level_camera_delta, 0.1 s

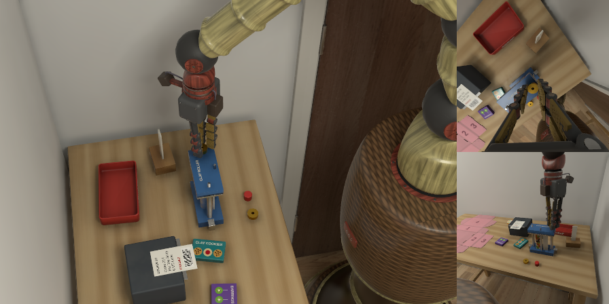R -52 1192 970, 1 100 0, 46 0 89, 23. Camera 1359, 0 78 62, 100 0 0

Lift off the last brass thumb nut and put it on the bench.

R499500500500486500492
